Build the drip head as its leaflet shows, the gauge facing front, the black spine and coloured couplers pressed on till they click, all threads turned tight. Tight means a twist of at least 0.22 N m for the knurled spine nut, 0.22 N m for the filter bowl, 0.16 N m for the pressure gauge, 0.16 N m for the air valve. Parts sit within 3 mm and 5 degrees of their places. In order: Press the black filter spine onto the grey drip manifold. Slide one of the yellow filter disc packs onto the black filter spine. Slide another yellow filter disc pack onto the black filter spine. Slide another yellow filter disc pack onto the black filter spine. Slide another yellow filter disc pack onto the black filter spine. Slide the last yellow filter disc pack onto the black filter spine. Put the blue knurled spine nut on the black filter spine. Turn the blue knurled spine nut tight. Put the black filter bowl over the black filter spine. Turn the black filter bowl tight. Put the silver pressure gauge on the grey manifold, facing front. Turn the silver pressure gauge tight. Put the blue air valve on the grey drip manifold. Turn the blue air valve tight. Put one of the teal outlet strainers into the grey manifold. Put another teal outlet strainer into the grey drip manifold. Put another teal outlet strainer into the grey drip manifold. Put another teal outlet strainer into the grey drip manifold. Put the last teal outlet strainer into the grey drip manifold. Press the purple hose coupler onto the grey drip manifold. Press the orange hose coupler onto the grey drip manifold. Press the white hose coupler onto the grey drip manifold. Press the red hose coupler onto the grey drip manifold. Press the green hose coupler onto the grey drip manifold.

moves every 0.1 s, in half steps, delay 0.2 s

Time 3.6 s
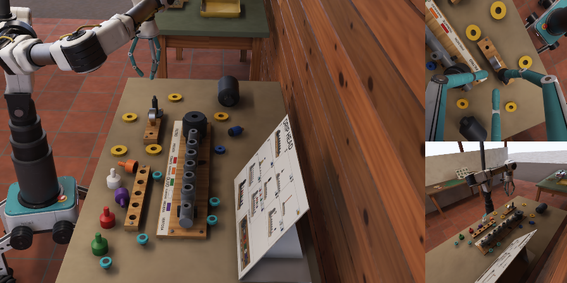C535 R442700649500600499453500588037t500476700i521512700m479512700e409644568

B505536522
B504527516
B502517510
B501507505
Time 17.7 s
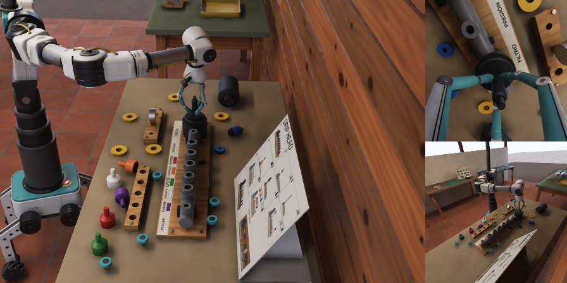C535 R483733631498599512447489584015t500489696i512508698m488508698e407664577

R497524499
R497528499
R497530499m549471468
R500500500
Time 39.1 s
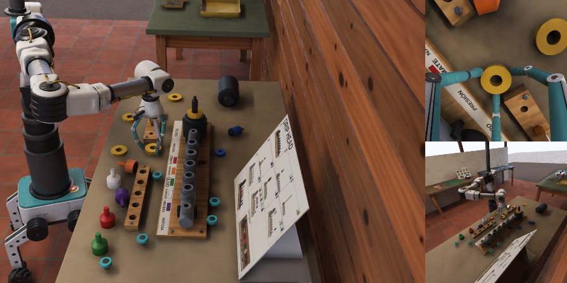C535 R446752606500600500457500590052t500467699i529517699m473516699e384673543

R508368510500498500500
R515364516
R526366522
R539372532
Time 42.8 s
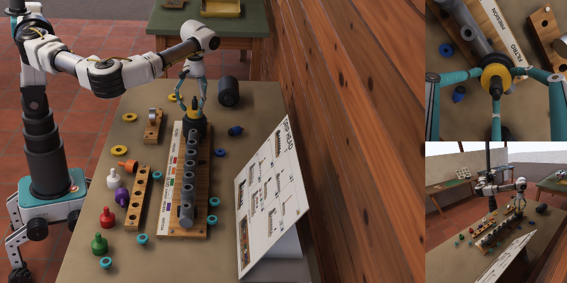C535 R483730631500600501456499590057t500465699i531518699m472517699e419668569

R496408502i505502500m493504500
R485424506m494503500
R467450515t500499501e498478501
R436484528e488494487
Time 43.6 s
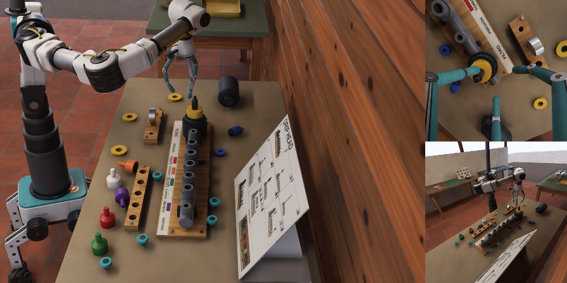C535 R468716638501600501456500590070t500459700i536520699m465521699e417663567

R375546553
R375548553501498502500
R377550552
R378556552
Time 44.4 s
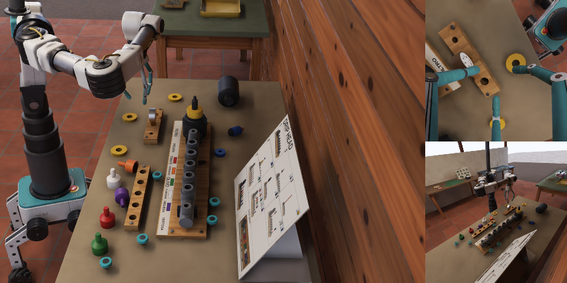C535 R423738658501600500454501589070t500459700i536520699m465521699e420668569

R463568515501498502500
R485542506
hold
hold
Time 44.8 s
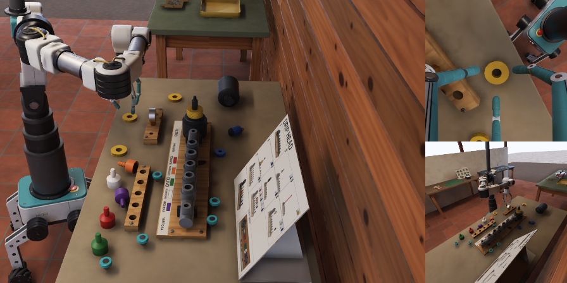C535 R417749660500600500454500589070t500459700i536520699m465521699e423673572

hold
R498516501
R498536501
R498546501
R497542503
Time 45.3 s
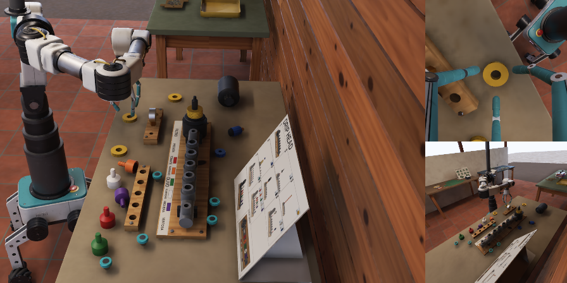C535 R417751660500600500453500589070t500459700i536520699m465521699e423674572

R497526503
hold
hold
R498498501
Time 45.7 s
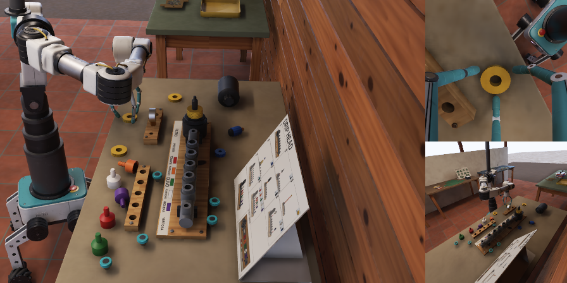C535 R417758660500600500453500589070t500459700i536520699m465521699e423677573

hold
Rt500503500i498499500m502499500
R498498501500502500500t500505500i496498500m504497500
Rt500505500
R496498502500504500500t500505500i496498500m504497500
Rt500505500i496498500m504498500
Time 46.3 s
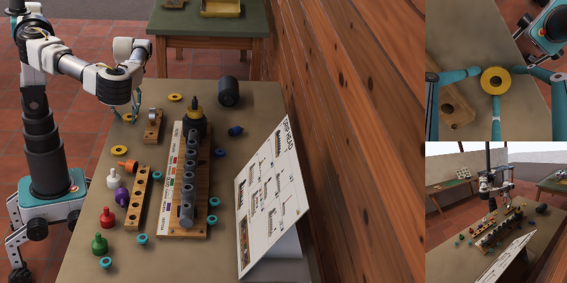C535 R417758660500600500454500589063t500462700i533519699m467519699e423677573

R497498503500504500500t500504500i496498500m504498500
R499494503t500504499i496498499m505498499
R498470501t500510497i489494497m512493497
R500440500t500516496i481489495m519488495
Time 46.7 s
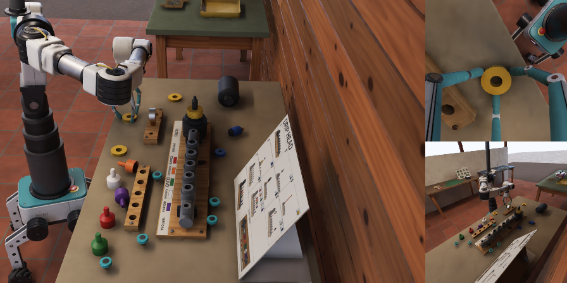C535 R417758660500600500456500590055t500467700i529517699m471517699e423677573

R504402498t500516496i480488494m521487494
R511376495e488448487
R526364489500498500500t500514497i481489495m520487495
R543364483i482490495m518488495
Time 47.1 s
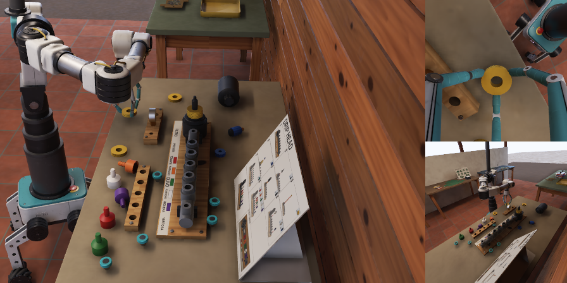C535 R418743660500600500456500590051t500469699i528516699m472517699e422671572

R564376472t500513497i483490496
R584392464m517489495
R602416454t500512497i484490496
R617436448497498499500i484491496m516489495
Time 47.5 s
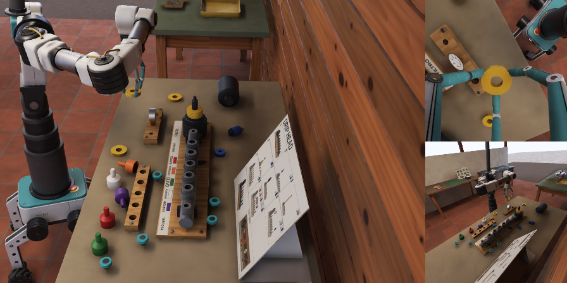C535 R429721655500600501455499590051t500469699i528516699m472517699e419664568

R625456445e489492489
R630466443e493490494
R630474443t500513497i483490495m518489495
R630478443
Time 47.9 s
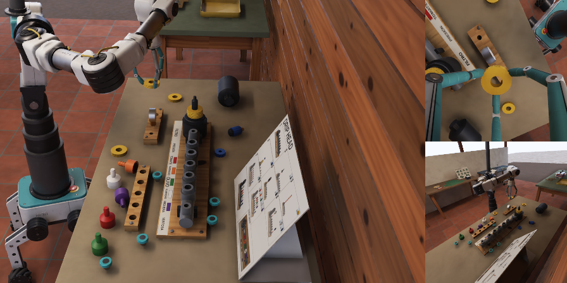C535 R448712647499600500455499589051t500469699i527516699m472516699e417662567

R627486446499498498500
R618494450
R587510460
R557522475
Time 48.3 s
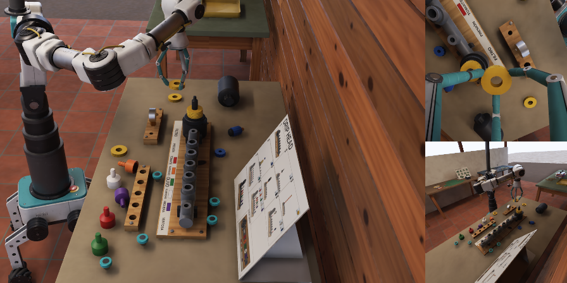C535 R472709636498600501454499589051t500469699i527516699m472516699e420661570

R526520489
hold
hold
hold
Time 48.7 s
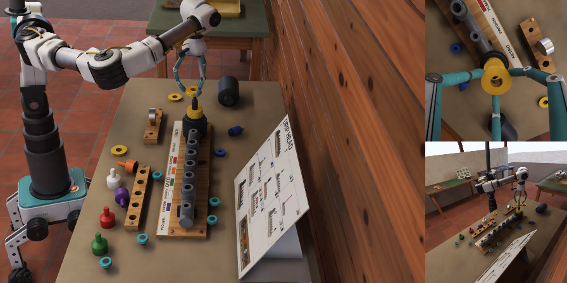C535 R482712631499600500454499589051t500469699i527516699m472516699e421662571

R496516502501500497500
R497536499
R497558499502500499500
R498566501
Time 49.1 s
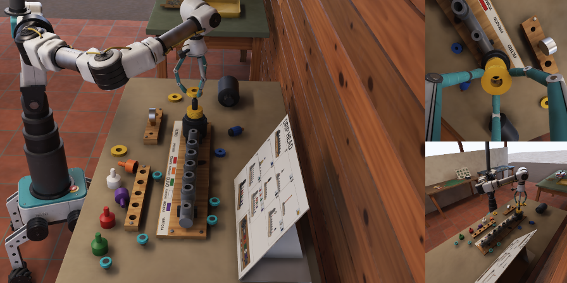C535 R482714631500600501454499589051t500469699i527516699m472516699e420663570

R496560502
R496546502
R498526501
hold
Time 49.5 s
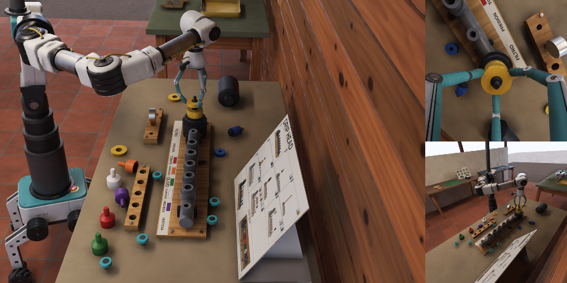C535 R482725631500600501454499589051t500469699i527516699m472516699e419667569

hold
hold
R496498502500502500500t500510498i487492497m514491496
Rt500503499i496497499m505497499
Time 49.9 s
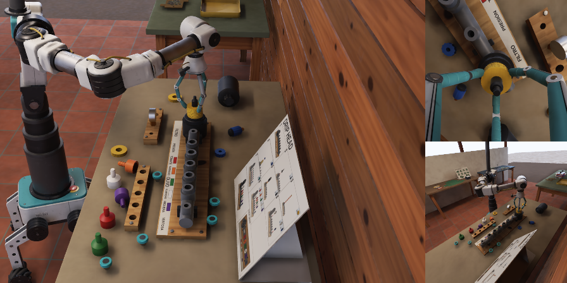C535 R483728631500600501454499589051t500469699i527516699m472516699e419668568

R496498502500504500500t500499500i501500500m499500500
R496492502t500499500i501501500m499501500
R498468501t500499500i501501500m499501500
R498442501t500498500i502501500m498501500e502478504
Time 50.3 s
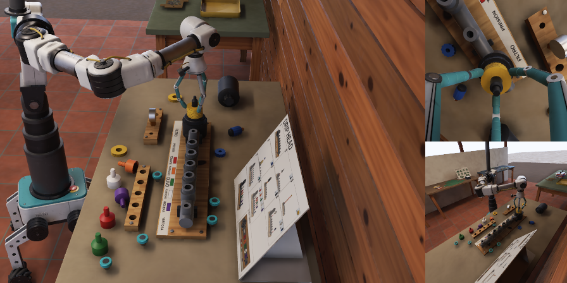C535 R482728631500600501455499589055t500467699i529517699m470517699e419668568

R496424502t500494500i505503500m495503500
R489424500t500493500i506503500m495503500
R466450490m496502500
R437480478t500497501i502501501
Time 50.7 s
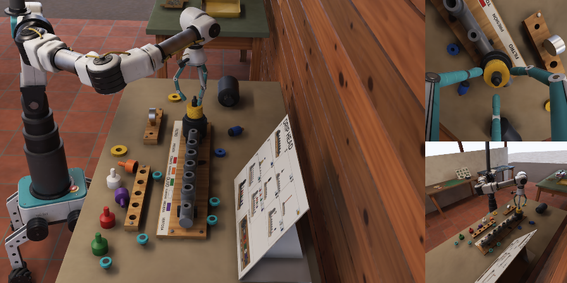C535 R482717631500600502456499590065t500462699i533519699m466520699e419663569

R404514461
R384536452500498500500
R373552448
R369558449498498501500
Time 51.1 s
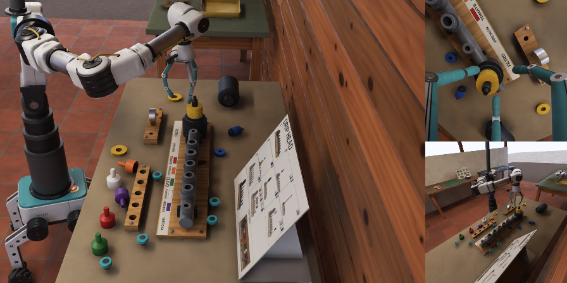C535 R465718624501600501455499589070t500459700i535520700m465521699e410666559

R369560449
R369560449
R370562447
R371564449
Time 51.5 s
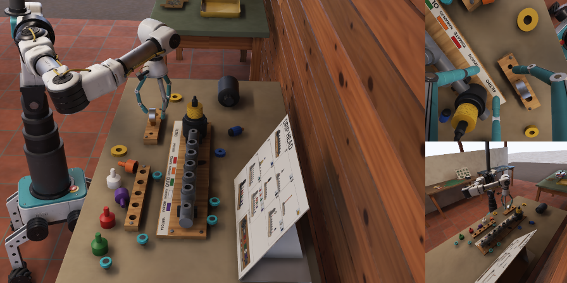C535 R445728615501600500455500589070t500459700i535520700m465521699e390670546

R376568451e361520455
R385570456499498503500
R412566469
R442558480
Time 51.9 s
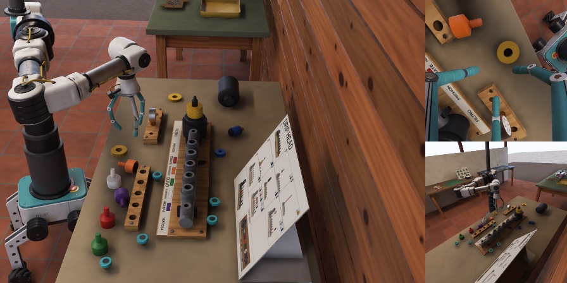C535 R420743605501600500454500589070t500459700i535520700m465521699e365674538

R471538492
hold
hold
R498498501
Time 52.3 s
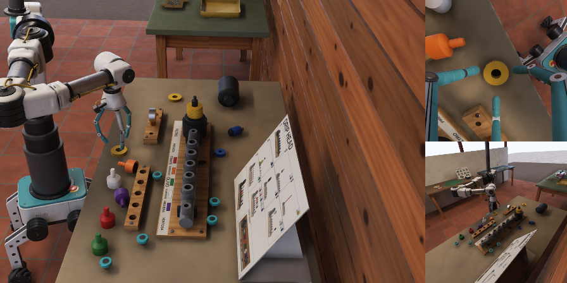C535 R415749604500600500454500589070t500459700i535520700m465521699e357674537

hold
R498500501
R498516501
R498534501
R498544501
R499540503
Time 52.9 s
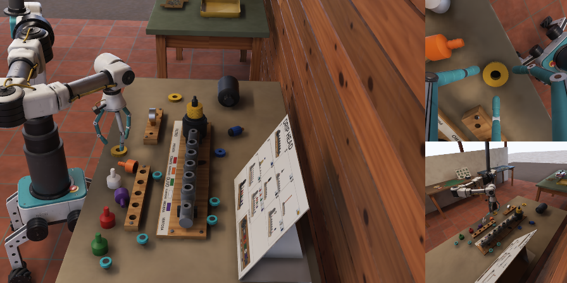C535 R415751603500600500454500589070t500459700i535520700m465521699e357674537

R498526501
hold
hold
hold
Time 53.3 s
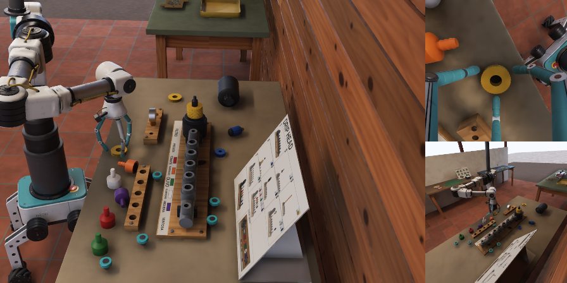C535 R415758603500600500454500589070t500459700i535520700m465521699e358673537

Rt500503500i497498500m502499500
R499496503500502500500t500505500i495497500m504498500
R499496503500504500500t500505500
Rt500505500i495497500m504498500
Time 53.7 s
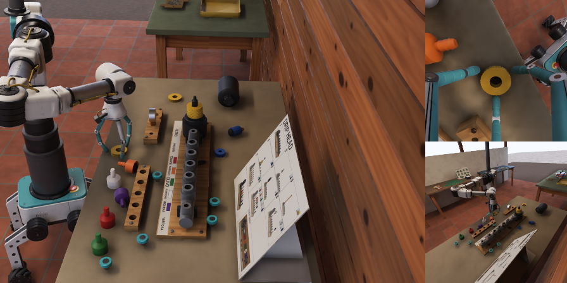C535 R415758603500600500454500589065t500461700i533519700m466520699e358673537

R499498503500504500500t500505500i496498500m504498500
R496494502t500504500m504497500
R496470502t500503499i495497499
R499440503t500509497i487492496m512493497e486510497
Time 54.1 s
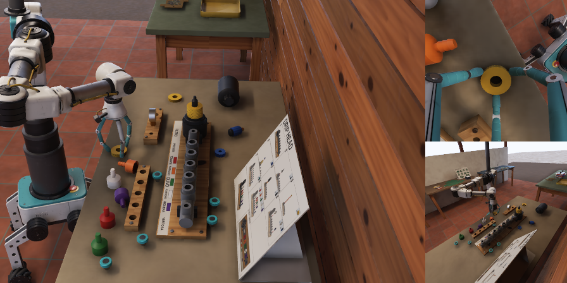C535 R415758603500600500456500590056t500466700i529517700m470518700e358673537

R504402505t500516496i479488494m520489495
R512376508t500517496i479488494m522488494
R528362515m521487494
R544362523500498500500
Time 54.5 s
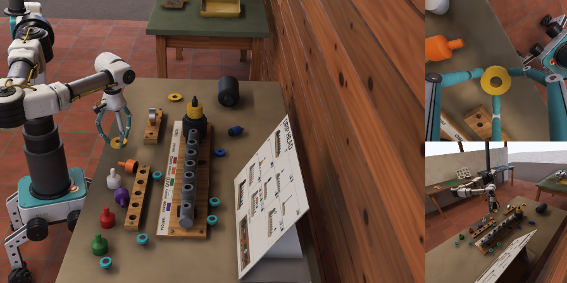C535 R417740604500600500456500590052t500468699i527516699m471518699e358674537

R569374532t500515497m521486494
R589390539
R608416549
R620438555498498501500
